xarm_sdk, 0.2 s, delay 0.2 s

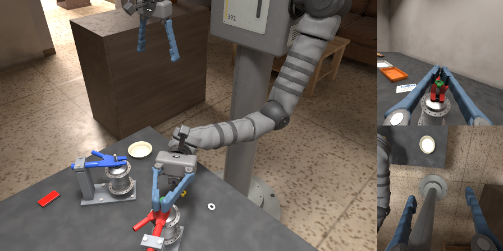R 400 -115 1063, 0 0 -100, 20 -98 0, 124. L 728 269 944, 83 54 15, 55 -83 0, 2. Camera 960 582 1440, -57 -56 -60, -70 71 0
right.set_servo_cartesian([399.5, -115.2, 1063.5, -180.0, 0.0, 11.6])
right.set_gripper_position(850)
left.set_servo_cartesian([728.3, 268.6, 944.2, 0.9, -81.4, -147.4])
left.set_gripper_position(11)

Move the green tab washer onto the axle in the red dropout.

right.set_servo_cartesian([399.6, -115.1, 1063.4, -180.0, 0.0, 11.6])
left.set_servo_cartesian([728.4, 268.5, 939.7, 0.8, -81.4, -147.4])
left.set_gripper_position(0)
